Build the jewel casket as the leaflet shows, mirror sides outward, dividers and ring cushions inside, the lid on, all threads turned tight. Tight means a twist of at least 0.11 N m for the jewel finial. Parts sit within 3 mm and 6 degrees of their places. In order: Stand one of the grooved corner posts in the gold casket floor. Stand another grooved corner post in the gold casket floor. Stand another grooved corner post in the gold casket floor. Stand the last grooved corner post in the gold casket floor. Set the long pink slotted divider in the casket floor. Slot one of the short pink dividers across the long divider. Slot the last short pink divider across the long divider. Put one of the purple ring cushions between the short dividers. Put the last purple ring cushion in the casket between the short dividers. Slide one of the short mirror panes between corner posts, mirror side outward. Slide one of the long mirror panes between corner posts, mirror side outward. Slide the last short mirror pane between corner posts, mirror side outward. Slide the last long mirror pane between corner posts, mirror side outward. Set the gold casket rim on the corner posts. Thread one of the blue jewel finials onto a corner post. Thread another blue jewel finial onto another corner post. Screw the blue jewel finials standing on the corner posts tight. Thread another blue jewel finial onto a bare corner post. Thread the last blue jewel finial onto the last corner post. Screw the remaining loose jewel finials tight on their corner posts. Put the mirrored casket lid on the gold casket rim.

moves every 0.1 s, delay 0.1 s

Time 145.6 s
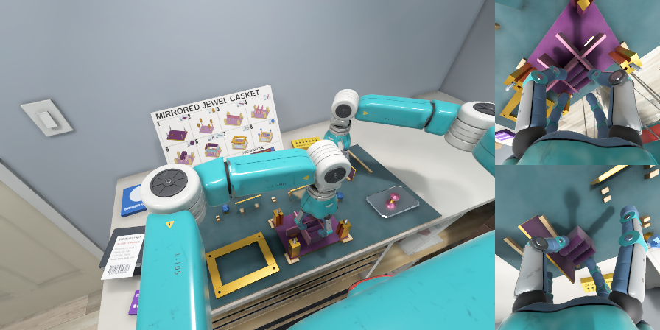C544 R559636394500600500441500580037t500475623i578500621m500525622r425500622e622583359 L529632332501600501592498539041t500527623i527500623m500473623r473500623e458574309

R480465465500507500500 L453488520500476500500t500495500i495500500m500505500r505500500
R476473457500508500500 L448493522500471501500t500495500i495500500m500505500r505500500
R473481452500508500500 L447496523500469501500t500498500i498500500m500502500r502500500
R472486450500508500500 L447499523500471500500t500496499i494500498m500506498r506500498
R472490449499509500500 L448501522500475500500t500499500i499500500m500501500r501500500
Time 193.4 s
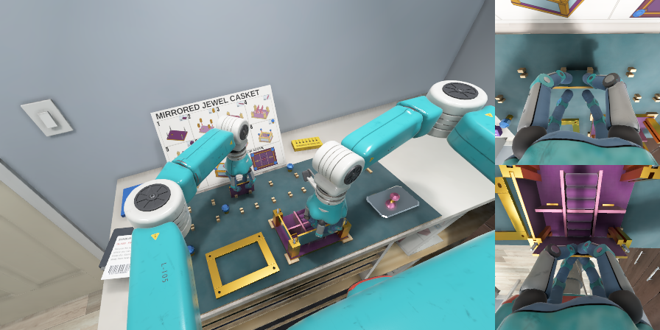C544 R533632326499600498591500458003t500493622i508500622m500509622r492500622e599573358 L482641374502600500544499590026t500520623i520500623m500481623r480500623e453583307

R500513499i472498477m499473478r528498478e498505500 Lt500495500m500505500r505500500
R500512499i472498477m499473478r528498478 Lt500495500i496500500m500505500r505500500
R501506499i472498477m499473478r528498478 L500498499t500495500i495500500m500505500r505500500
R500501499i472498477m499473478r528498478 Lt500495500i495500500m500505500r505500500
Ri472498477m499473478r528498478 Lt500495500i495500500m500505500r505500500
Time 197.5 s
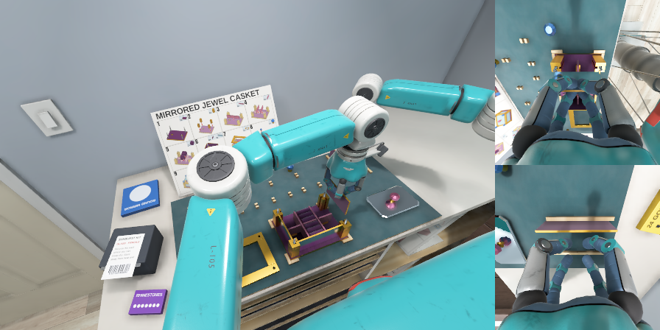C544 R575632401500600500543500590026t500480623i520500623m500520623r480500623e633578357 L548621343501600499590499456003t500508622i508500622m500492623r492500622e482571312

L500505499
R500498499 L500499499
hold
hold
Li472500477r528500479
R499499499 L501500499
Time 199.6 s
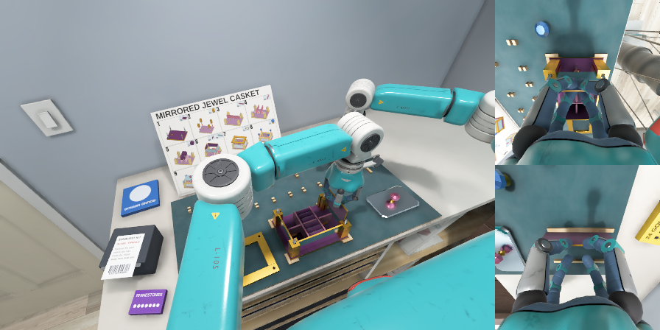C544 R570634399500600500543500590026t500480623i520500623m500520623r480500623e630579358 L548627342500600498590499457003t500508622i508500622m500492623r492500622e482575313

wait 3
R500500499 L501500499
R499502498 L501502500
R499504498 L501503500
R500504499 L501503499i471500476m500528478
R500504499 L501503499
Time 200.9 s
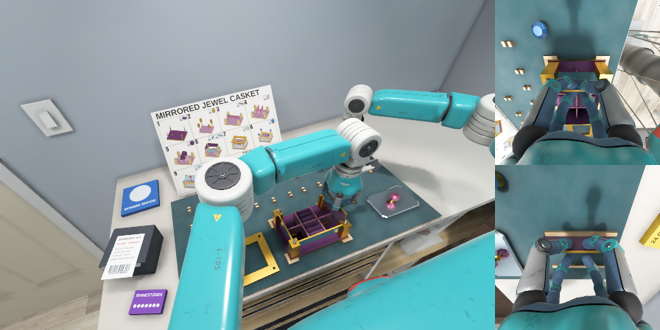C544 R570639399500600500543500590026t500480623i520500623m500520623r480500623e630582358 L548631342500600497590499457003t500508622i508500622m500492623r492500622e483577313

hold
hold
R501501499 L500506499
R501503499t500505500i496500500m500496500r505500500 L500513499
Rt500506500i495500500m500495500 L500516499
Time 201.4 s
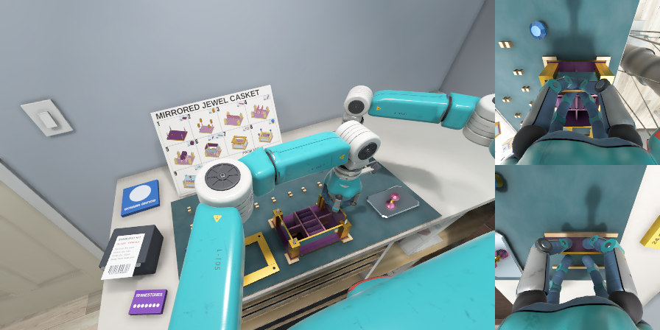C544 R570640398500600500543500590025t500481623i519500623m500519623r481500623e630582358 L548634342500600497590499457003t500508622i508500622m500492623r492500622e482579313

Rt500506500r506500500 L500514500
Rt500506500i495500500m500495500r506500500 L501508499
Rt500506500i495500500m500495500r506500500
Rt500506500i495500500m500495500r506500500
Rt500506500i495500500m500495500r506500500
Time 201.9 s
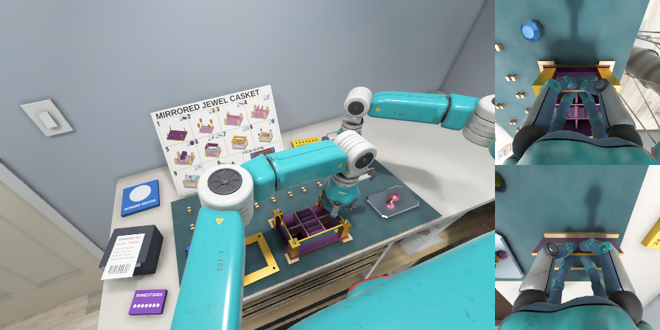C544 R570640398500600500543500590009t500490624i512500623m500512623r488500624e630582358 L548638342500600498590499457003t500508622i508500622m500492623r492500622e483581313

Rt500500499i495500500m500494500r501500499 Lt500485490i477500483m500523485r522500485
Rt500500499i494500500m500499500 Lt500495497i491500495m500508496r508500496
Rt500508496i493500496m500492496r510500495 Lt500501500i501500500m500499500r499500500
Rt500517491i482500488m500481488r522500487 Lt500502500i502500500m500498500r498500500
Rt500523486i473500478m500471478r532500478 Lt500503500i503500500m500497500r497500500
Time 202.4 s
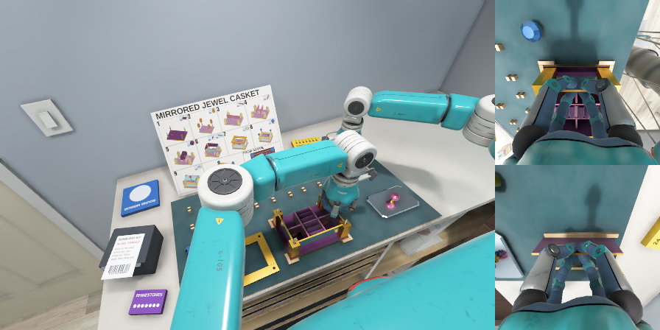C544 R570640398500600500543500590004t500492623i508500623m500510624r490500624e630582358 L548638342500600498590499457007t500510623i510500623m500490623r490500623e483581313

Rt500523484i471500476m500470476r533500475 Lt500503500i504500500m500497500r497500500
Rr531500476 Lt500503500m500497500r497500500
L500499500
hold
Lm500499500r499500500
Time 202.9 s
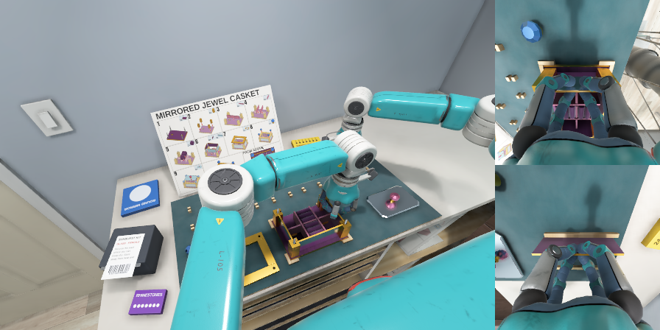C544 R570640398500600500543500590002t500493623i508500623m500509623r491500623e630582358 L548639342500600498590499457015t500514623i514500623m500486623r486500623e483581313

Lt500501500i501500500m500499500r499500500
Lm500499500r499500500
Lt500501500m500499500r499500500
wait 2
R500490499500499500500 L500490499t500501500
R499480499500498500500 L500481498t500505500i505500500m500495500r495500500
R496468495500492500500 L495471495501497500500t500513500i513500500m500487500r487500500
R492460489500484500500 L488467491501492500500t500516500i516500500m500484500r484500500
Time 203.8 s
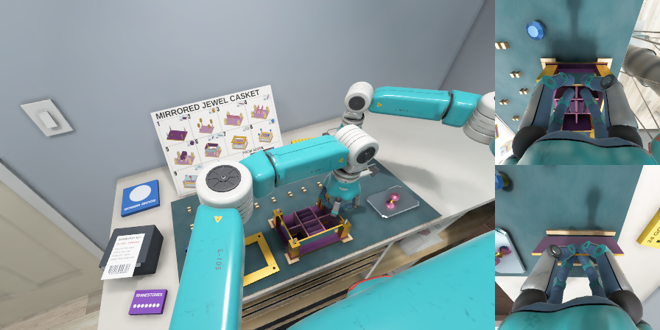C544 R569633398500600500538500593002t500493623i508500623m500509623r491500623e629579358 L547632342500600498591499458025t500519623i518500623m500481623r481500623e481577313

R483458480500476500500 L474472481500483500500m500487500
R476462470500471500500 L462482472500476500500
R470470464500467500500 L454492468500471500500
R468477462500465500500 L453497467500467500500
R468484461500464500500 L453500466500464500500
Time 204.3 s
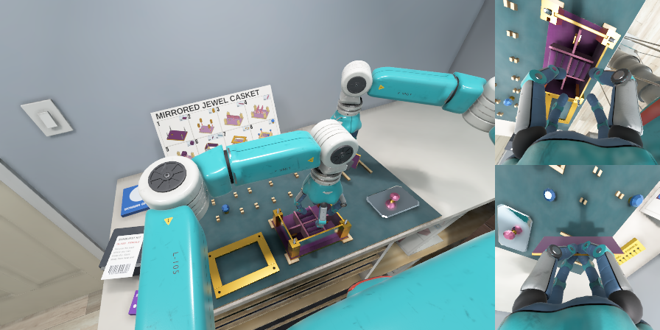C544 R554615381500600500477500597002t500493623i507500623m500509623r491500623e623571358 L524624327501600499600500509050t500532623i531500623m500469623r469500623e457572308

R467487460500464500500 L453502466500462500500
R466490459500464500500 L453504467500461500500
R466493458500464500500 L454506467500462500500
R465495457500466500500 L455511468500464501500
R465498457499469500500 L456517469500465501500
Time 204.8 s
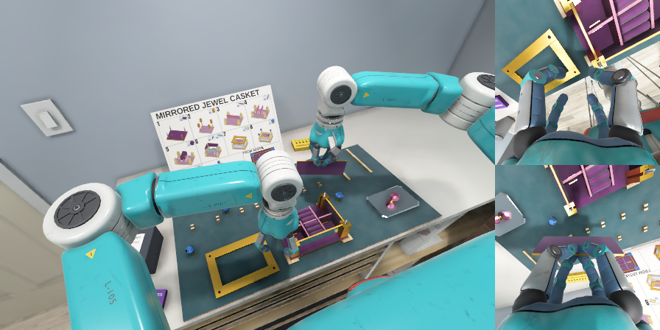C544 R537611362500600501426500567002t500493623i507500623m500509623r491500623e607570359 L501627312501600500575499566050t500532623i531500623m500468623r469500623e431572293

R468507462499474500500 L461525472500469500500
R474516469500481500500 L468531477500474500500
R486522481500490500500 L480530486499482501500
R496522493 L491525493499489501500
R501514499 L497514498
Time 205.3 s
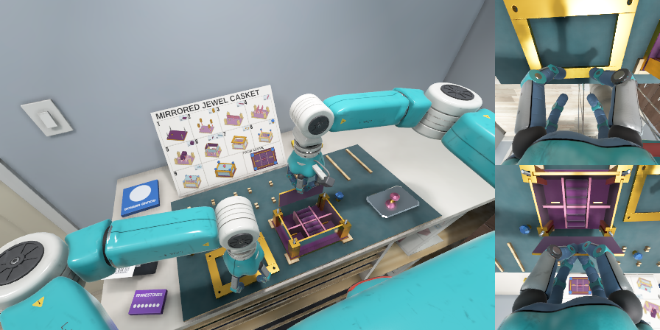C544 R525620349501600500410501543002t500493623i507500623m500509623r491500623e596574358 L486642303500600500541500591050t500532623i531500623m500468623r469500623e418580280

hold
R500499499 L500499499501500500500
hold
Ri472499476m499471477r531499476
Rt500524483i469499473m499469474r533499473
R501499499501500500500t500525481i468499471m499467471r534499471 L501501500
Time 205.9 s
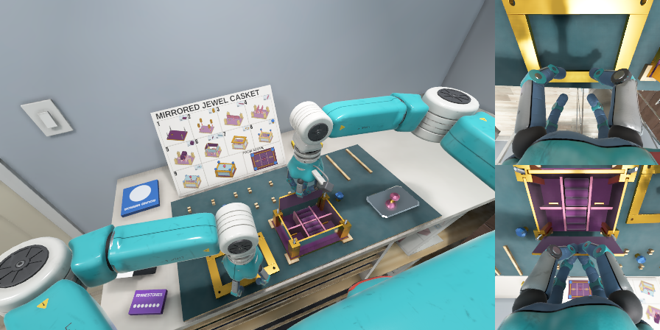C544 R525622349501600500410501543002t500493623i507500623m500509623r492500623e596575358 L486644303500600500540500591050t500532623i531500623m500468623r469500623e418581279

R503500500i468499470m499467470r535499470 L501503500499499499500
R503500500501499500500i468499470m499467470r535499470 L500504500
R502501500 L500504499
R501501499 L500504499
R501502499i468499470m499467470r535499470 L500504499
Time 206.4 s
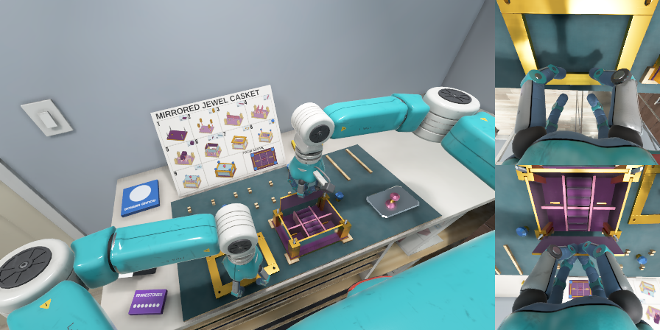C544 R526623349501600501409500542002t500493623i507500622m500509623r492500623e597576358 L486646303501600499540500592050t500532623i531500623m500468623r469500623e418583279

R500502499i468499470m499467470r535499470 L500504499
R500502499i467499470m499467470r535499470 L501504499
R500502499i467499470m499467470r535499470 L501505499
R501502499t499525481i467499470m499467470r535499470 L500505499
R500503499t499525481i467499470m499467470r535499470 L500504500
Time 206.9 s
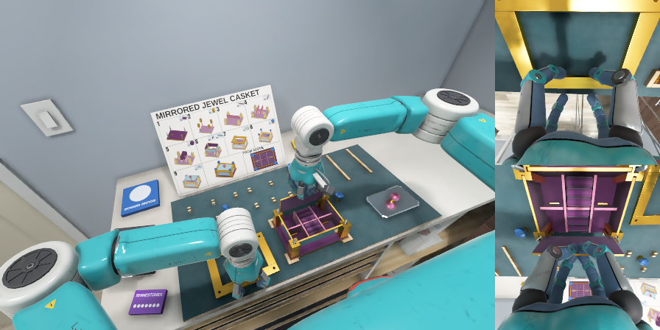C544 R526625349501600501409500542002t500493623i507500622m500509623r492500623e597577358 L486649303501600499540500592050t500532623i531500623m500468623r469500623e418585279

R500503500t499525481i467499470m499467470r535499470 L500503500
R500504500t499525481i467499469m499467470r535499470 L501502499
R500504499t499525481i467499469m499467470r535499470
R500504499t499525481i467499469m499467470r535499470
R501496499t499525481i467499469m499467470r535499470
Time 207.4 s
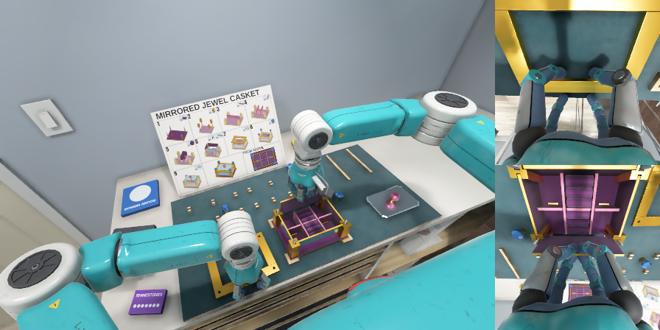C544 R526627349501600501409500542002t500493623i507500622m500509623r492500623e597578358 L486651303501600499540500592050t500532623i531500623m500469623r469500623e418586280

R501494499t499525481i467499469m499467470r535498470
Rt499525481i467499469m499467470r535498470 Li501500500
Rt499525481i467499469m499467470r535498470
Rt499525481i467498469m499467470r534498470
Rt499525481i467498469m499467470r534498470
R500499500t499525481i467498469m498467470r534498470
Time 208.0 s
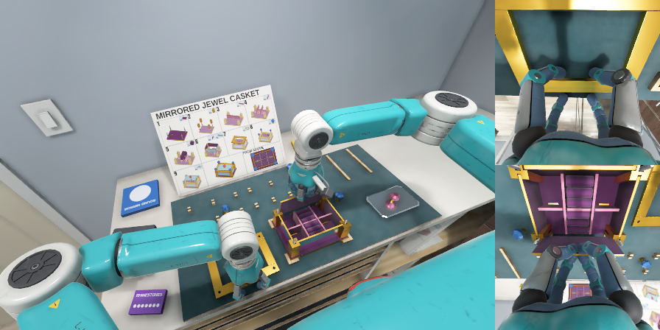C544 R526627349501600501409500542002t500493623i507500622m500509623r492500623e597578358 L486651303501600499540500592050t500532623i532500623m500469623r469500623e418586280

R500500500t499525481i467498469m498467470r534498470
R500502499t499525481i467498469m498467470r534498470
R500504499t499525481i467498469m498467470r534498470
R500504499t499525481i467498469m498467470r534498471
R500504499t499525481i467498469m498467470r534498471
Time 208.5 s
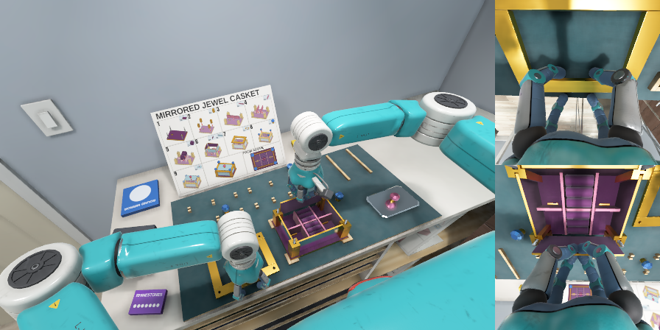C544 R526628350501600501409500542002t500493623i507500622m500509623r492500623e597579358 L486651303501600499540500592050t500532623i532500623m500469623r469500623e418586280

R501503499t499525481i467498469m498467470r534498471
Rt499525481i467498469m498467470r534498471
Rt499525481i467498469m498467470r534498471
Rt499525481i467498469m498467470r534498471
Rt499525482i467498469m498467470r534498471
R500502500t499525482i467498469m498467470r534498471
R500509499t499525482i467498469m498467470r534498471
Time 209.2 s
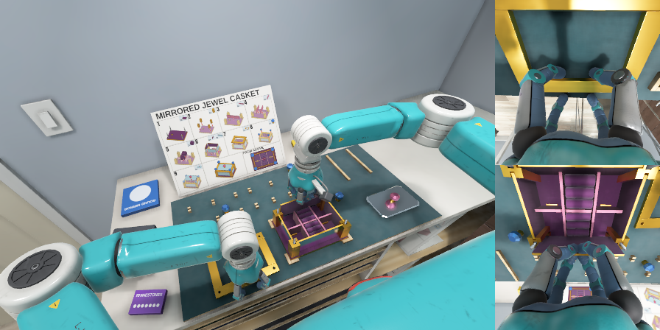C544 R526630350501600501409500542002t500493623i507500622m500509623r492500623e597580358 L486651303501600499540500592050t500532623i532500623m500469623r469500623e418586280

R500515499t499525481i467498469m498467470r534498471
R500517499t499525481i467498469m498467470r534498471
R500513499t499525481i467498469m498467470r534498471
Rt499525481i467498469m498467470r534498471
Rt499525481i467498469m498467470r534498471
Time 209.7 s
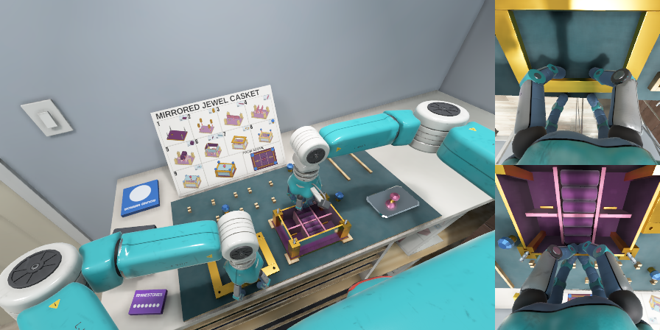C544 R526637349501600501409500542002t500493623i507500622m500509623r492500623e597584358 L486651303501600499540500592050t500532623i532500623m500469623r469500623e418586280

R501500500t499525481i467498469m498467470r534498471
Rt499525481i467498469m498467470r534498471
Rt499525481i467498469m498467470r534498471
Rt499525481i467498469m498467470r534498471
Rt499525481i467498469m498467470r534498471 L500500500
Rt499525481i467498469m498467470r534498471
Rt499525481i467498469m498467470r534498471 Lt500496500i496500500m500505500r504500500
Rt499525481i467498469m498467470r534498471
Rt499525481i467498469m498467470r534498471
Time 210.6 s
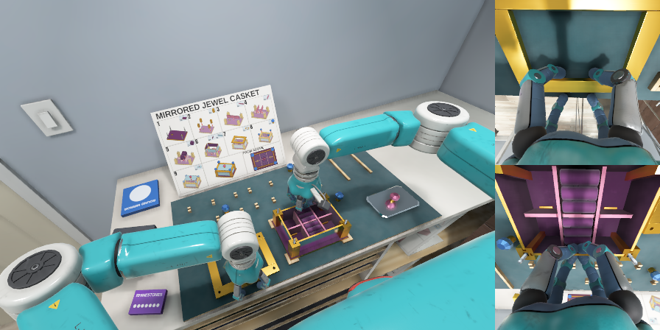C544 R526637349501600501409500542002t500493623i507500622m500509623r492500623e597584358 L486651303501600499540501592047t500529623i530500623m500469623r470500623e418586280

Rt499525481i467498469m498467470r534498471 Lt500496500i496500500m500505500r505500500
Rt499525481i467498469m498467470r534498471 Li496500500m500505500r504500500
Rt499525481i467498469m498467470r534498471 Lt500496501i496500501m500506500r504500501
Rt499525481i467498469m498467470r534498471 Lt500496500i496500500r505500500
Rt499525481i467498469m498467470r534498471 L500499500t500496500i495500500r505500500
Rt499525481i467498469m498467470r534498471 Lt500499500i494500500m500507500r506500500
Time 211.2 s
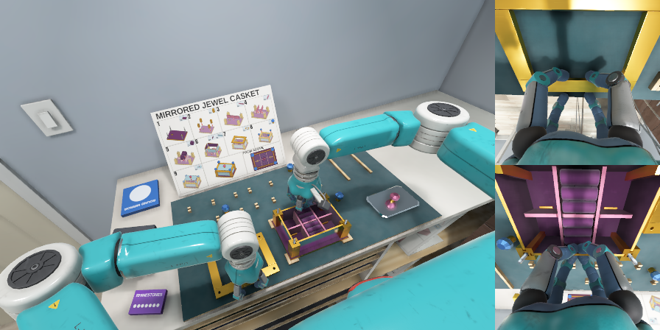C544 R526637349501600501409500542002t500493623i507500622m500509623r492500623e597584358 L486651303501600499540501592039t500523623i524500623m500471624r477500624e418586280

Rt499525481i467498469m498467470r534498471 Li499500500m500507499r501500499
Rt499525481i467498469m498467470r534498471 L500500500t500501500m500506500
Rt499525481i467498469m498467470r534498471 Li501500499m500506499
Rt499525482i467498469m498467470r534498472 Lt500494498i492500497m500507497r509500497
Rt499525482i467498469m498467470r534498472 Lt500484493i477500489m500522489r524500489
Rt499525482i467498469m498467470r534498472 L501499500t500475487i465500479m500533479r534500479
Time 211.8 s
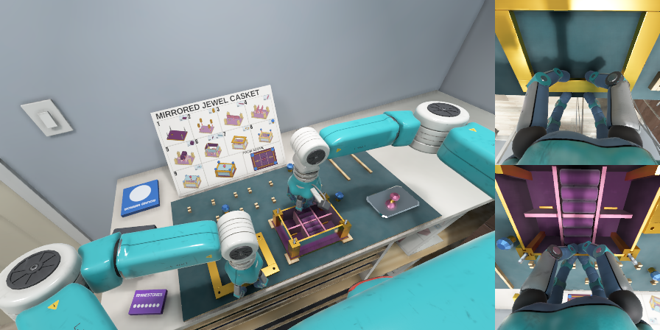C544 R526637349501600501409500542002t500493623i507500622m500509623r492500623e597584358 L486651303501600499540500592032t500523623i523500623m500478623r478500623e418586280

Rt499525481i467498469m498467470r534498471 Lt500474485i464500476m500535476r536500475
Rt499525481i467498469m498467470r534498471 L500499500
Rt499525482i467498469m498467470r534498472 L500500500t500476485
Rt499525482i467498469m498467470r534498472
Rt499525482i467498469m498467470r534498472
Rt499525481i467498468m498467470r534498471
Rt499525481i467498468m498467470r534498471 L500500499
Rt499525481i467498468m498467470r534498471
Rt499525481i467498469m498467470r534498472
Rt499525481i467498469m498467470r534498472
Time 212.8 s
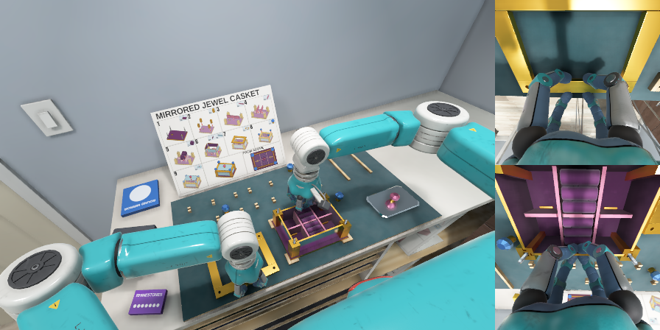C544 R526637349501600501409500542002t500493623i507500622m500509623r492500623e597584358 L486651303501600499540500592028t500520622i521500622m500479622r479500623e418586280

Rt499525481i467498469m498467470r534498472
Rt499525481i467498469m498467470r534498472
Rt499515491i479498485m498479486r521498487
R500499499t500501499i498500499m500498499r502500499
Rt500499500i501500500m500501500r499500500
Rt500498500i503500500m500502500r498500500
Rt500497499i503500499m500503499r497500499
Rt500493499i506500499m500506499r495500499
Rt500493499i507500500m500506500r495500499 L500496499
Rt500495500i505500501 L501487499
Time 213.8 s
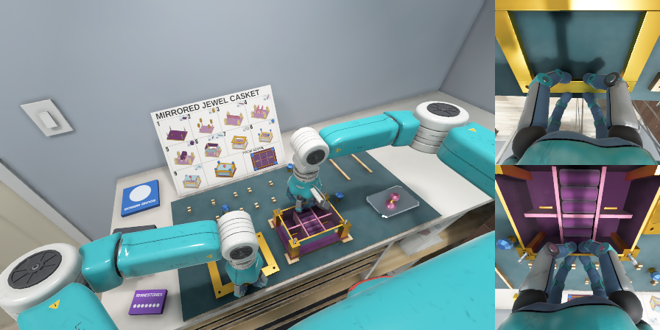C544 R526637349501600501409500542014t500487623i513500622m500514622r487500623e597584358 L486651303501600499540501592028t500520622i521500622m500479622r479500623e418586280

R501494499t500499500i502500501m500501501r498500500 L503474501t500477486i465499476m500533477r536499475
R501487499m500499500 L507460503i465499476r536499475
R500477503500503500500t500492500i508500500m500508500r491500500 L515452506500501500500i465499476r536499475
R500468510500508500500t500489500i511500500m500510500r489500500 L527452512i465499476m500534477r536499475
R499467522500515500500 L539458518500501500500i465499476r536499475
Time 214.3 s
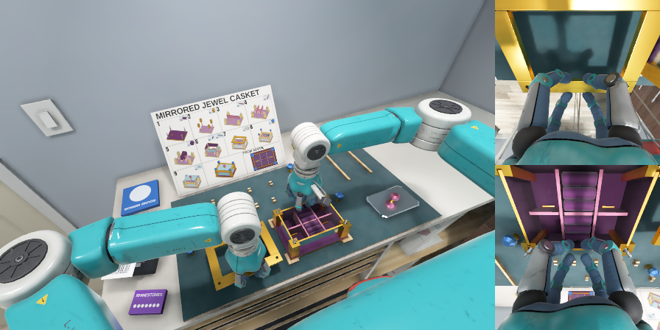C544 R526629351501600501412500547030t500478623i521500623m500521623r479500623e597579358 L493631306501600499540500591028t500520622i521500622m500479622r479500623e423574285

R498477539500525500500 L548468522500501500500i465499476r536499475e541480539
R496488552500534501500i502500500 L552479525500501500500i465498476r536498475
R496497557500539501500 L554487526500501500500i465498475r536498474
R496502557500541500500 L554494526501502500500i465498475r536498474
R496508556501542500500 L553501525i465498475r536498474
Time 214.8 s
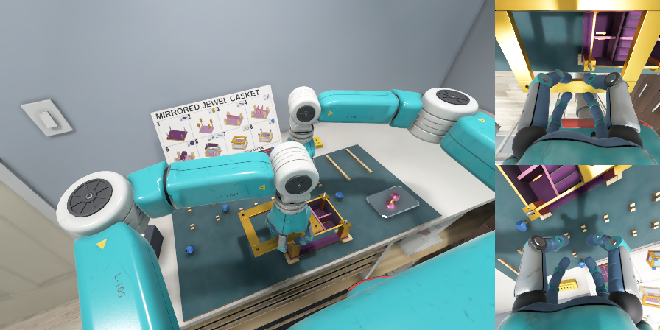C544 R525623375500600500449501586040t500473623i527500623m500526623r473500623e593576358 L517621317501600499542501591028t500520622i521500622m500479622r479500623e449568304

R497515553501540501500 L545509521i465498475m500533477r536498474
R497524547501536501500 L528517513i465498475r536498474
R497529536501529500500 L513518506i465498475r536498474
R498529520501519500500 L504510501i465498475r536498474
R500523508501511500500 Li465498475r536498474
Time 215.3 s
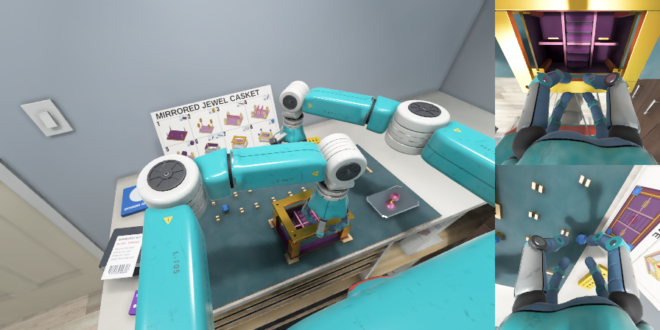C544 R524636400500600499513501599040t500473623i527500623m500526623r473500623e579582353 L534628325501600499543501590028t500520622i521500622m500479622r479500623e463572310

R501511502 Li465498475r536498474
R499502499501501500500 Li465498475r536498474
Li465498475r536498474
L500499500500501500500i465498475r536498474
Li465498475r536498474
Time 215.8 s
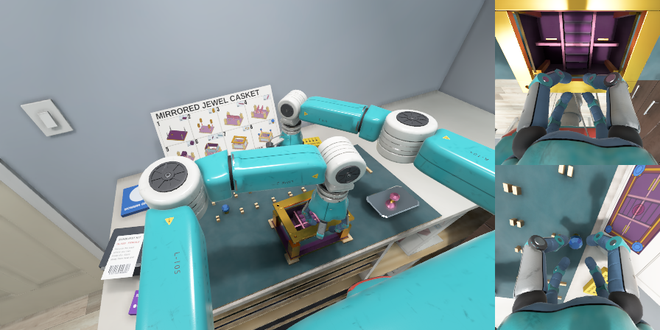C544 R524639400500600500518500598040t500473623i527500623m500526623r473500623e578584352 L534628325501600499543500590028t500520622i521500622m500479622r479500623e463572310

Li465498475r536498474
Li465498475r536498474
L500501499499500500500i465498475r536498474
L500503500498500500500i465497475r536498474
L500504500i465497475r536497474
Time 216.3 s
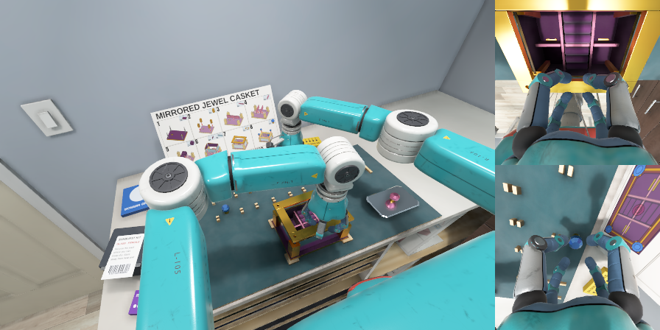C544 R524639400500600500517500598040t500473623i527500623m500526623r473500623e578584352 L534629325501600498544502590028t500520622i521500622m500479622r479500623e463573310

L500504499i465497475r536497474
L500504499i465497476r536497474
L501503499i465497476r536497474
L501503499i465497476m500533478r536497474
L500504499i465497476r536497474
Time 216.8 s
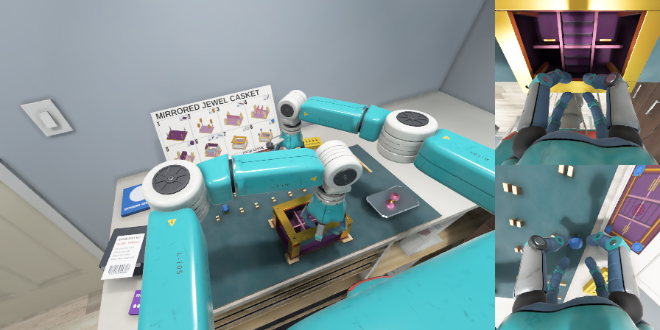C544 R524639400500600500517500598040t500473623i527500623m500526623r473500623e578584352 L534632325501600497544502590028t500520622i521500622m500479622r479500623e463575310

L500504499i465497476r536497474
L500504499i465497475r536497473
L500503500i465497475r536497473
L500503499i465497475r536497473
Li465497475r536497473
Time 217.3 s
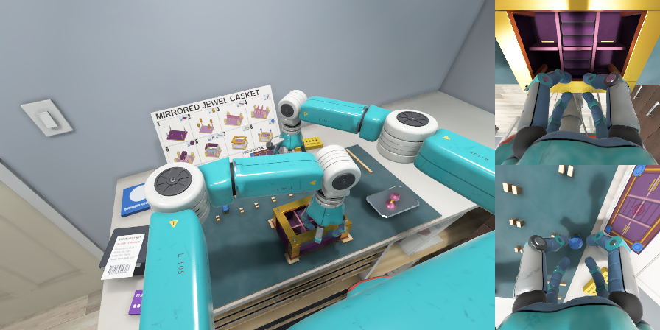C544 R524639400500600500517500598040t500473623i527500623m500526623r473500623e578584352 L534634325501600497544502590028t500520622i521500622m500479622r479500622e463576310

L500498499i465497476r536497474
Lt500477487i465497476r536497474
Li465497475r536497473
Li465497475r536497473
Li465497475r536497473
Li465497475r536497473
L501499499t500480489i469498480m500529482r532498478
Lt500491496i485498493m500513494r515498493
Lt500501500i501500500m500499500r499500500
Lt500502500i502500500m500498500r498500500
Lt500503500i503500500m500497500r497500500
Lt500503500i503500500m500497500r497500500
Lt500506500i506500500m500494500r493500500
Lt500507500i506500500m500493500r493500500
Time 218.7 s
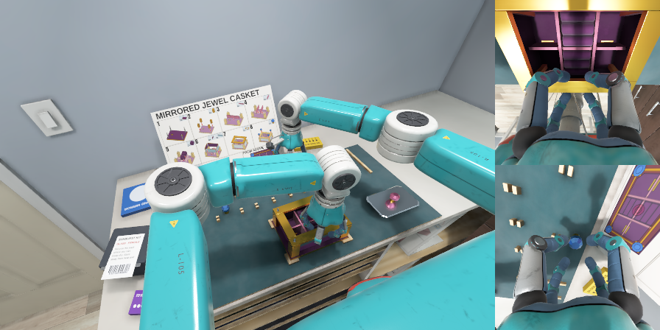C544 R524639400500600500517500598040t500473623i527500623m500526623r473500623e578584352 L534634325501600497544502590038t500526623i526500623m500474623r474500623e463576310

Lt500504500i504500500m500496500r496500500
hold
hold
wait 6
L500492499
L499483500t500498500i499500500m500502500r502500500
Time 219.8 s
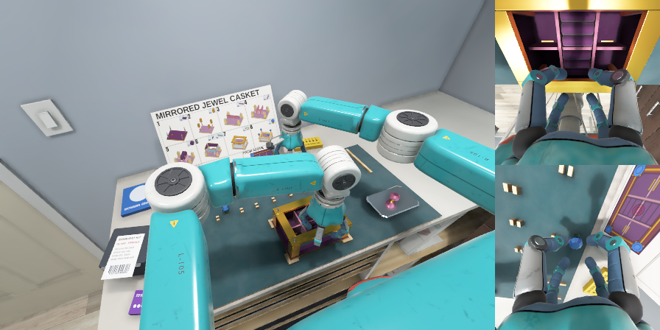C544 R524639400500600500517500598040t500473623i527500623m500526623r473500623e578584352 L534633325501600497544502590046t500530623i529500623m500470623r470500623e463575310

L488479505t500496499i494500498m500506498r507500498
L473481511t500499500i499500500m500501500r501500500
L458488517t500495499i493500498m500508498r508500498
L449495520t500486495i481500492m500520492r519500492
L446498522501500500500t500500501i500500501m500500501r501500500
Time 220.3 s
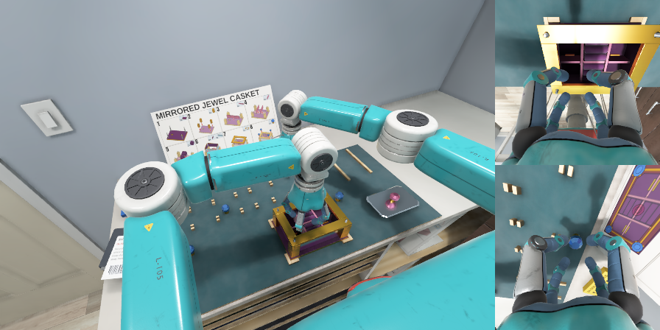C544 R524639400500600500517500598040t500473623i527500623m500526623r473500623e578584352 L515626334501600497544502590023t500520620i517500619m500484619r484500619e451572306

L445499523t500504502m500494503r494500503
L445499523501499501500
L445500522
L446502522
L446506522501500501500r499500500
